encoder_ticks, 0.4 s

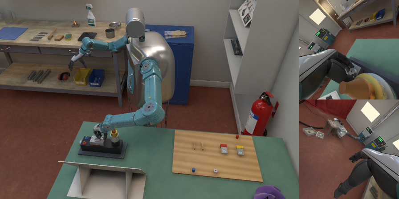R joints 29 47 -16 118 40 -90 31, 472 -315 249, 0 0 -100, 100 0 0, 96, tips 15 -12 123, 21 106 124, 4 106 125. L joints 57 80 -86 111 87 -29 -22, 378 329 120, -1 1 -100, -69 72 1, 19, tips 15 -29 124, 24 -64 126, 6 -62 125. Torso joints 449. Base. Camera 338 1417 1283, -19 -75 -64, -97 25 -1
2378,2582,1870,3394,2503,1027,2395,96,15,-12,123,21,106,124,4,106,125,2697,2963,1072,3315,3032,1720,1799,19,15,-29,124,24,-64,126,6,-62,125,449,0,0,2048

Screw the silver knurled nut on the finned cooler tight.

2377,2582,1871,3395,2504,1027,2395,96,15,-12,123,21,106,124,4,106,125,2705,2870,1135,3143,3359,1446,1181,1,16,-44,121,23,-54,123,6,-56,122,449,0,0,2048
